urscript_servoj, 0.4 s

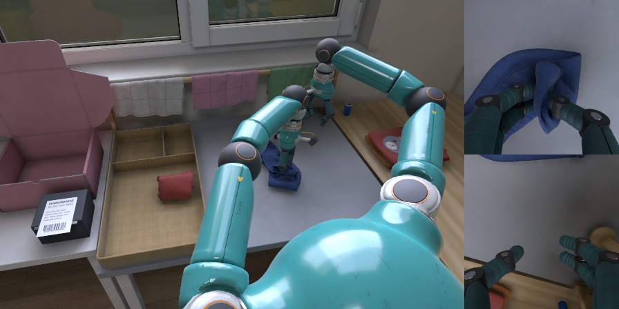R joints 116 90 -65 86 99 -103 23, 552 -411 105, -1 -2 -100, 100 3 -1, 45, tips 0 -32 145, 12 31 147, -12 31 146. L joints 143 -4 -87 34 -68 98 -164, 466 -212 35, -10 12 -99, -61 78 16, 1, tips 0 8 142, 12 -10 144, -12 -9 144. Torso joints 263. Base. Camera -66 301 721, 64 -39 -65, -52 -85 0
servoj([2.0309, 1.5753, -1.1302, 1.4958, 1.7304, -1.7995, 0.4038]) # right
rq_move(163) # right
set_thumb([0.000, -0.032, 0.145]) # right
set_index([0.012, 0.031, 0.147]) # right
set_middle([-0.012, 0.031, 0.146]) # right
servoj([2.4937, -0.0731, -1.5165, 0.5994, -1.1879, 1.7072, -2.8600]) # left
rq_move(253) # left
set_thumb([0.000, 0.008, 0.142]) # left
set_index([0.012, -0.010, 0.144]) # left
set_middle([-0.012, -0.009, 0.144]) # left
set_torso([0.263])
set_base([0.000, 0.000, 0.0000])

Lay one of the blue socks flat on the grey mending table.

rq_move(164) # right
set_index([0.012, 0.031, 0.146]) # right
servoj([2.4984, -0.0831, -1.5151, 0.5752, -1.1877, 1.7150, -2.8718]) # left
rq_move(200) # left
set_thumb([0.000, 0.023, 0.145]) # left
set_index([0.012, -0.022, 0.147]) # left
set_middle([-0.012, -0.021, 0.147]) # left
